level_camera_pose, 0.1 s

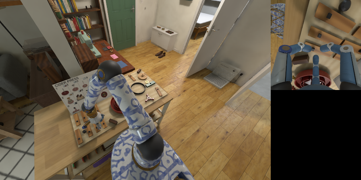R -290 785 329, -1 100 0, -45 0 89, 26, tips 0 -21 133, 18 10 133, -18 11 133. Base. Camera 854, 0 75 66, 100 0 0
R428696332499600500455500589026t500500500i500500500m500500500 B500500500

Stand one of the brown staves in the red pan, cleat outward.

R432698338499600500445500584026i500500499m501500500
